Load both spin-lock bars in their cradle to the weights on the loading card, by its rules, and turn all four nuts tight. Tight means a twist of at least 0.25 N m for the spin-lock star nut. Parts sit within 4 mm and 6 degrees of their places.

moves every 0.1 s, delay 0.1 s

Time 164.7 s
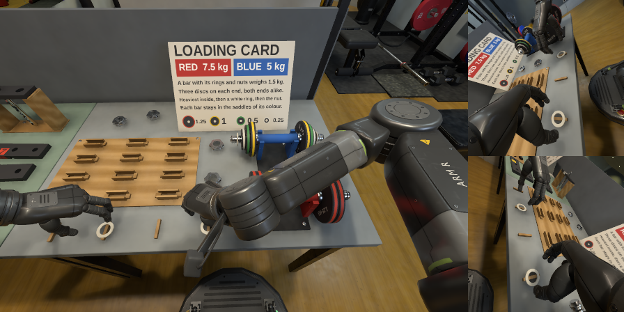C552 R483612290500600501420499560057t515511624i523583626m506583625r490540566l478539559e574560311 L416612287500600500415500447057t515490625i524418626m506418625r490460566l479461559e366547207 E498547

hold
hold
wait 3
R502499501 L502499501
L503499501
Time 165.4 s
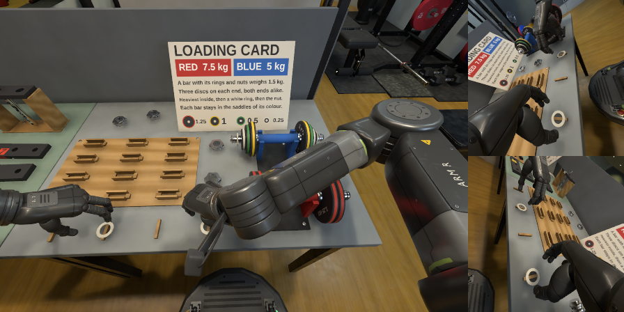C552 R484612290500600500420500560057t515511624i523583626m506583625r490540566l478539559e575560311 L416612287500600500416500446057t515490625i524418626m506418625r490460566l479461559e366547207 E498547

R502499501
hold
hold
R501506500 L501506500500501500500
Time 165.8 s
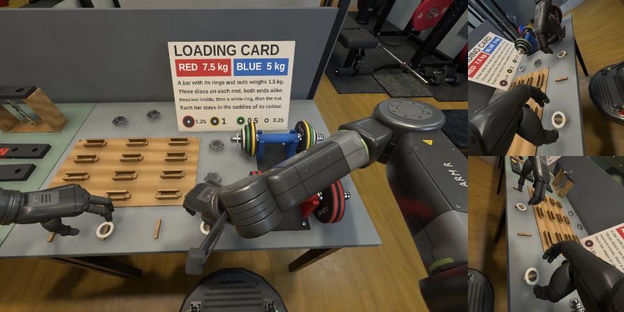C552 R484612290500600500420500560057t515511624i523583626m506583625r490540566l478539559e575560311 L416612287500600500415500447057t515490625i524418626m506418625r490460566l479461559e366547207 E498547

R502514500 L501514501
R502525500 L501525502
R502529500 L501530502
R502525500e500515497 L501525501501501501500
